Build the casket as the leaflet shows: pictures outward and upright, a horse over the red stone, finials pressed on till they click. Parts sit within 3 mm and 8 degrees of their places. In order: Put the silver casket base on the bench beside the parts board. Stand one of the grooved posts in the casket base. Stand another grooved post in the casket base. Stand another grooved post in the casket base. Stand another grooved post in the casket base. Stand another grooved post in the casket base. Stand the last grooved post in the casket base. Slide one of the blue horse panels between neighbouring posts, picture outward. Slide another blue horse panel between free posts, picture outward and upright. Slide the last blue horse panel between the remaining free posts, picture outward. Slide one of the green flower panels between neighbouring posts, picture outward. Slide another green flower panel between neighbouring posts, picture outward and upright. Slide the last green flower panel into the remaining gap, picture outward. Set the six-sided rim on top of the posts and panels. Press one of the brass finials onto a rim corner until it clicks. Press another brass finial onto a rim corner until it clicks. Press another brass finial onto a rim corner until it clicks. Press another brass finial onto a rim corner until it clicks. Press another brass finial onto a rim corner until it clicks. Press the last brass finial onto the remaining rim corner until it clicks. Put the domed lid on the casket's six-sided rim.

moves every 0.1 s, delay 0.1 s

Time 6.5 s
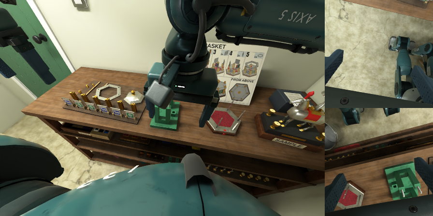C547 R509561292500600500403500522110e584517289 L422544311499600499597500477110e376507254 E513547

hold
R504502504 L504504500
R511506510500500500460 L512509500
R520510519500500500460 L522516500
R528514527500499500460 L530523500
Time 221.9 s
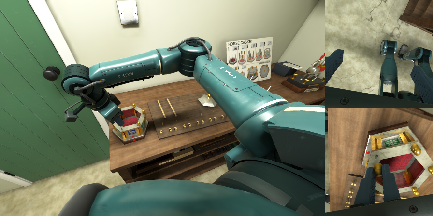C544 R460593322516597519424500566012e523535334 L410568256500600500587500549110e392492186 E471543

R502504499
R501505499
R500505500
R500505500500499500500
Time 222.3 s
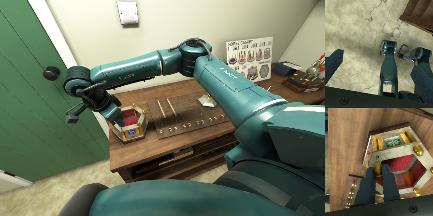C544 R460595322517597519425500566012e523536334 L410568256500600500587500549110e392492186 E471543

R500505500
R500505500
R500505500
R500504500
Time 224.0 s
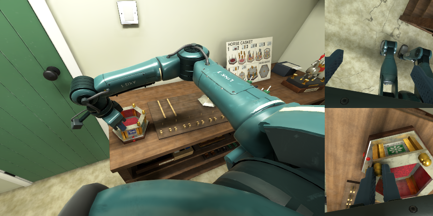C544 R460601322516597520424499565012e522539334 L410569256500600500587500549110e391492187 E471543

R500511500
hold
hold
R501506500
R501504500
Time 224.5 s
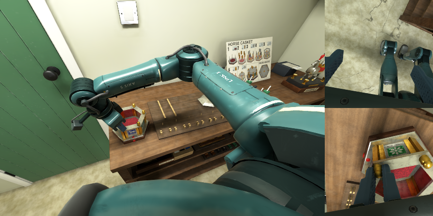C544 R460601322517596520424500565012e522539334 L410569256500600500587500549110e391492187 E471543

R501502500
R501500500
R500497500
R500496500
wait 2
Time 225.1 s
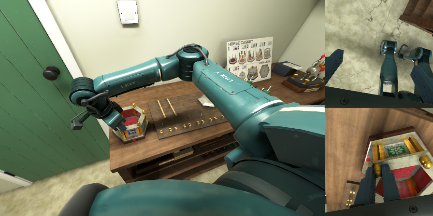C544 R460601322517597520424500565012e522539333 L411568256500600500587500549110e392492186 E471543

R500500500
hold
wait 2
R500500500500500500514
hold
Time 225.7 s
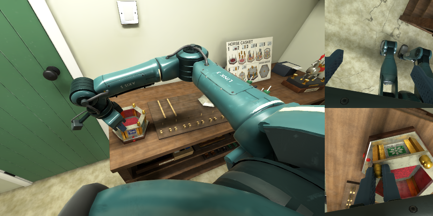C544 R460601322517597520424500565012e522539334 L410568256500600500587500549110e392492186 E471543

hold
hold
R500496500
R501485500
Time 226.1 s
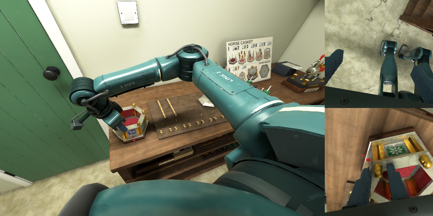C544 R460601322517597520424500565026e522539334 L410569256500600500587500549110e392492186 E471543

R505476503
R516474509499500501500
R528478516498501502507
R540486523498501502500
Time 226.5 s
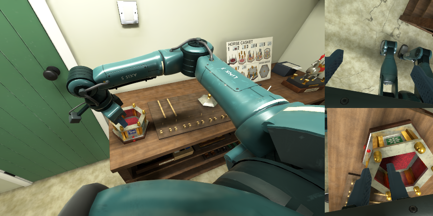C544 R464592324516597519424500565026e531534336 L411569256500600500587500549110e392492187 E471543

R547493527498501502500
R550498529497501502500
R550500530497501502500
R550502529497501501500
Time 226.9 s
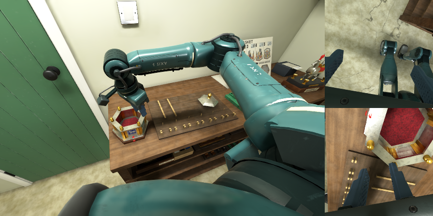C544 R484589336513598515425499566033e555534337 L410568256500600500587500549110e392492186 E471543

R550502529497501501500
R550503529497501502500
R549504528498501502500
R549504528498501502500
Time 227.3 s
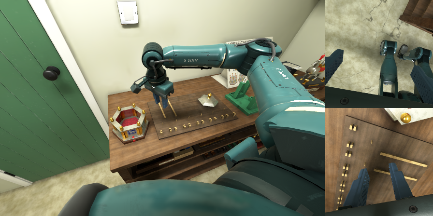C544 R505590348510599511426500567033e577537332 L410568256500600500587500549110e392492186 E471543

R550504529498500502500e539502481
R550505529497500502500
R550505529497501502500
R550505529498501502500
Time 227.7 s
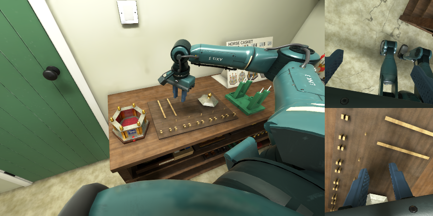C544 R526592360506600507426500567033e592539324 L410568256500600500587500549110e392492186 E471543

R549505529498501502500
R549506529498501502500
R549507528498501502500
R549508528498501502500
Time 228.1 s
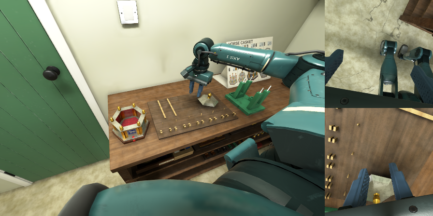C544 R546594372503600504427500568033e600541318 L410568256500600500587500549110e392492186 E471543

R547509527498501502500
R541510524498501502500
R533509519
R522509513499500500500
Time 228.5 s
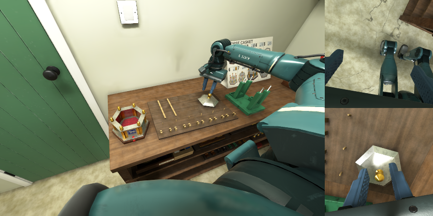C544 R565598383500600501428499570033e602542316 L410568256500600500587500549110e392492186 E471543

R513508508
R505505504500500500500
hold
hold
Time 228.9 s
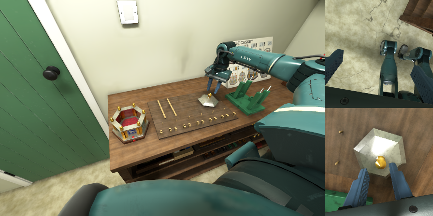C544 R570601386500600500428500569033e601543317 L410568256500600500587500549110e392492186 E471543

R499504501
R499509502500499500500
R498512502e499500502
R498512501500499499500e498499502
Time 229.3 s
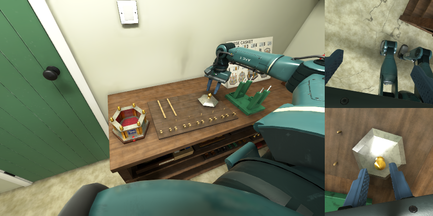C544 R570603386500600500427500569033e600543318 L410568256500600500587500549110e392492186 E471543

R499513501e499499501
R500515500
R501515500
R500513500
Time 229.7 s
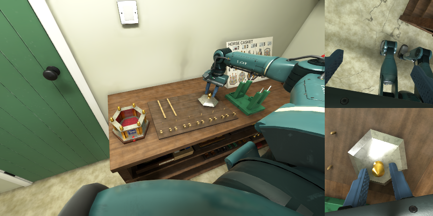C544 R569609387501600500427501568033e599543318 L410568256500600500587500549110e392492186 E471543

R500508500
hold
hold
R500500500501500500467
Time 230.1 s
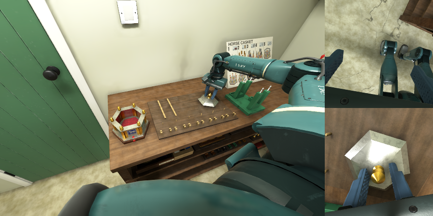C544 R569612387500600500427500568033e599544319 L410568256500600500587500549110e392492186 E471543

hold
hold
hold
hold
